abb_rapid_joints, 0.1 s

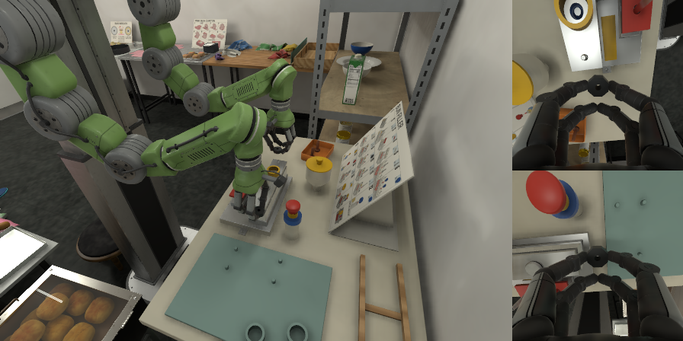R joints -13 1 30 85 114 155 -139, 485 -102 132, 1 0 -100, -6 -100 0, 24, tips 18 -20 146, 18 20 146, -18 7 142, -18 -7 142. L joints 2 -8 39 85 113 156 102, 467 211 133, 0 0 -100, -99 15 0, 24, tips 19 20 146, 18 -20 146, -18 -7 142, -18 6 142. Torso joints 790. Camera 682 -530 633, -31 72 -62, 93 35 -5
T_ROB_R: MoveAbsJ [-13.4,1.3,30.2,84.5,113.6,155.3,-139.4], vmax, fine, tool0;
T_ROB_R: g_MoveTo 24.3;
T_ROB_R: Set_thumb [18.3,-19.9,145.9];
T_ROB_R: Set_index [18.4,20.4,146.2];
T_ROB_R: Set_middle [-18.4,6.7,141.7];
T_ROB_R: Set_ring [-18.4,-6.8,141.6];
T_ROB_L: MoveAbsJ [1.9,-8.0,39.4,84.5,112.8,156.1,102.0], vmax, fine, tool0;
T_ROB_L: g_MoveTo 24.2;
T_ROB_L: Set_thumb [18.6,20.4,146.3];
T_ROB_L: Set_index [18.4,-19.7,146.4];
T_ROB_L: Set_middle [-18.4,-6.7,142.2];
T_ROB_L: Set_ring [-18.4,6.3,142.1];
Set_torso [789.7];

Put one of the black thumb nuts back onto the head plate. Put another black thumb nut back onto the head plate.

T_ROB_R: MoveAbsJ [-16.3,-2.9,40.4,78.5,111.9,157.0,-162.8], vmax, fine, tool0;
T_ROB_R: g_MoveTo 9.3;
T_ROB_R: Set_thumb [18.3,-8.5,141.9];
T_ROB_R: Set_index [18.4,4.4,140.5];
T_ROB_R: Set_middle [-18.4,4.6,140.8];
T_ROB_R: Set_ring [-18.4,-4.7,140.8];
T_ROB_L: MoveAbsJ [-1.1,-7.3,39.8,85.7,105.2,164.3,121.9], vmax, fine, tool0;
T_ROB_L: g_MoveTo 9.6;
T_ROB_L: Set_thumb [18.7,7.4,141.5];
T_ROB_L: Set_index [18.4,-2.6,140.3];
T_ROB_L: Set_middle [-18.4,-4.0,140.4];
T_ROB_L: Set_ring [-18.4,3.0,140.5];
